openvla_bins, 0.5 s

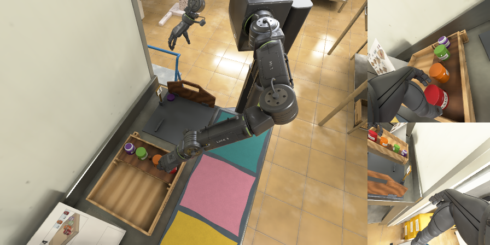R -17 -405 996, 3 52 85, -90 39 -20, 81, tips 13 -10 103, 18 89 104, 3 90 105, -11 90 102, -24 88 86. L -58 179 804, 3 53 85, 97 -23 11, 55, tips 13 -5 104, 20 -74 105, 5 -73 105, -9 -34 55, -18 -33 50. Base. Camera 857, -3 -52 -85

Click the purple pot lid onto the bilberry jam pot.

128 128 128 128 128 128 255 128 128 128 128 128 128 128 128 128 128 128 128 128 128 128 132 88 128 131 143 152 205 128 131 128 128 125 128 128 125 128 128 128 128 128 128 128 128 128 128
